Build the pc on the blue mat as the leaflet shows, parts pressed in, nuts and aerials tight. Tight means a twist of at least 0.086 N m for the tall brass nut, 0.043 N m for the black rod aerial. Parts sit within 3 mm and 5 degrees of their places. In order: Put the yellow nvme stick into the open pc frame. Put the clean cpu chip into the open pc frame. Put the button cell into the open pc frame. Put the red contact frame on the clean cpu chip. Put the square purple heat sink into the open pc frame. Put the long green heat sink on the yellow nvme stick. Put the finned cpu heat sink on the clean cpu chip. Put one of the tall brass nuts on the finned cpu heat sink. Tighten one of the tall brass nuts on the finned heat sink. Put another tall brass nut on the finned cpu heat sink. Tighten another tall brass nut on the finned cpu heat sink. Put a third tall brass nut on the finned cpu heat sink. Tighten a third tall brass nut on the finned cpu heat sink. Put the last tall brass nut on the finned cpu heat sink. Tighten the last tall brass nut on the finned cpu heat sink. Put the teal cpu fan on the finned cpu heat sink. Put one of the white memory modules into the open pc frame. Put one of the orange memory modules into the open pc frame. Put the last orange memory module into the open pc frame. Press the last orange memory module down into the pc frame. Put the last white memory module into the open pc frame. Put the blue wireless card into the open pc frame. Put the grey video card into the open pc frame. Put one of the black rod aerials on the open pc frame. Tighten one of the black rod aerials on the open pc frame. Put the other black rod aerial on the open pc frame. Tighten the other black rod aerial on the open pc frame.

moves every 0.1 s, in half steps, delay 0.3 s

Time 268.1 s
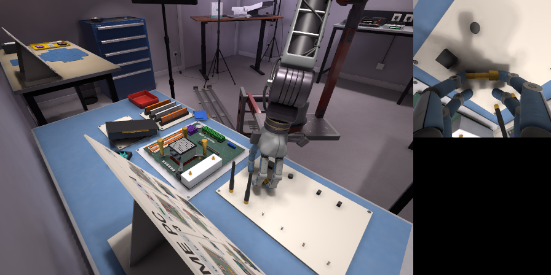C536 R535606347486599492502492400051t518467646i518535647m482526645r482474645e575485418

hold
R500506500
R500510500500502500500
R500500500500500500500
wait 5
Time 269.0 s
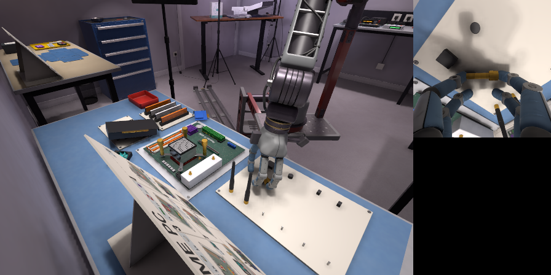C536 R535606347487599492502493400051t518467646i518535647m482526645r482474645e575485418

R498500499t500503500i500493499
R498500499499502502500t500501500i500498500
Rt500500499i500501500
R500500500t500499500m500501500r500499500
R500494500i500501500m500502500r500498500
R500484500t500499500i500501500
R500476500t500497500i500503500m500504500r500496500
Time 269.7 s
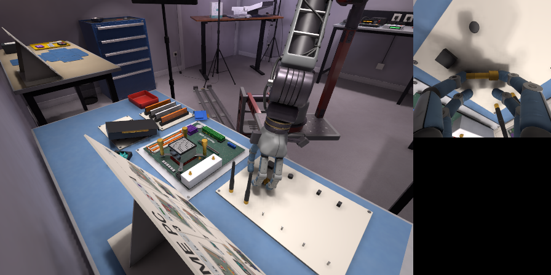C536 R535606347486599492501492400053t518466646i518536647m482526645r482474645e576485418

R500476500501500498500t500494500i500506500m500509501r500491501
R500484500m500511501r500488501
Rt500497500i500502500m500509501
hold
